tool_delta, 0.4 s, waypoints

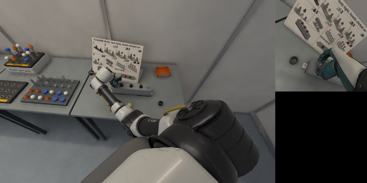R -166 628 546, 0 100 -1, 23 1 97, 26, tips 15 26 124, 24 67 125, 7 67 125, -10 42 57, -22 41 52. Base. Head -41 53. Camera 1539, 0 80 60, 100 0 0

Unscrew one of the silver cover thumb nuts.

R501501499499500588501t500500500i500500500m500501500r500499507l501498505 B500500500
